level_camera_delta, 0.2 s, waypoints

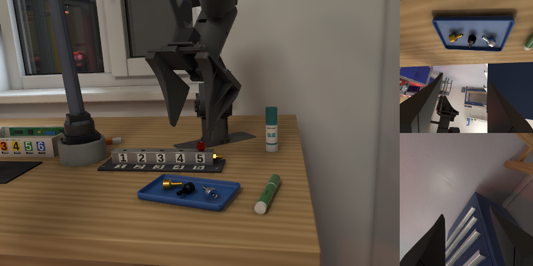R -349 138 323, 2 100 -1, 86 -2 51, 75. L -20 139 603, -41 76 -50, 77 0 -64, 75. Camera 259, -1 25 97, 100 6 0

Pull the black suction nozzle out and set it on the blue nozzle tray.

done
